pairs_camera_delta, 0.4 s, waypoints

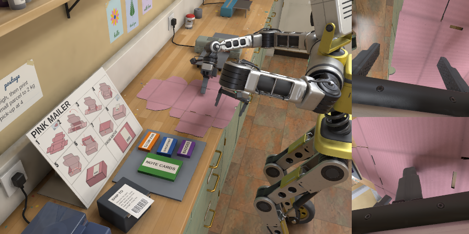R 127 -120 1556, -23 97 1, 21 4 98, 0. L 229 -38 1448, -21 73 65, -91 -40 16, 101. Base. Camera 862, 0 -80 -60

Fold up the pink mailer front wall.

R: position x=-6 y=+12 z=+11 rotation rx=+0.0 ry=+0.2 rz=+0.2 | L: position x=-8 y=-2 z=+3 rotation rx=+6.2 ry=-9.8 rz=+13.0 | base forward=+0 left=+0 turn_left=+0.0
